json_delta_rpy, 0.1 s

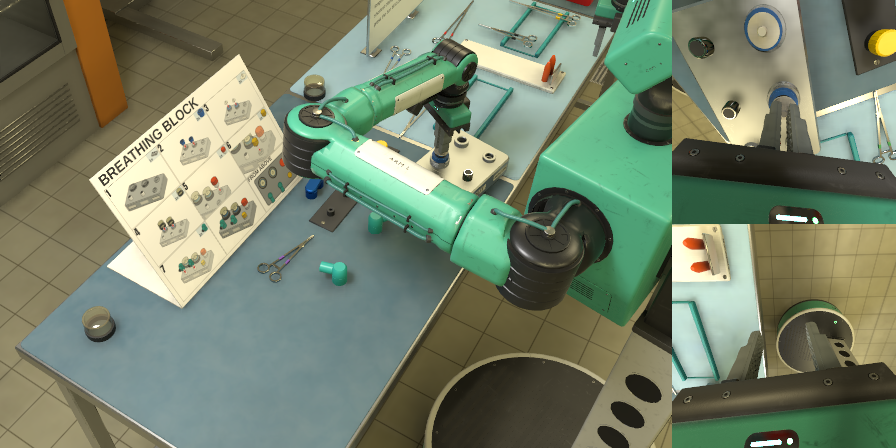R 304 -490 181, 0 0 -100, -95 -32 0, 49. L 454 -84 97, 0 0 -100, 91 -41 0, 7. Base. Camera -156 938 1158, 44 -50 -75, -75 -66 0

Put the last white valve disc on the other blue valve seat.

{"left": {"position": {"x": 0.0, "y": -0.3, "z": -2.7}, "grip": 0.00}}
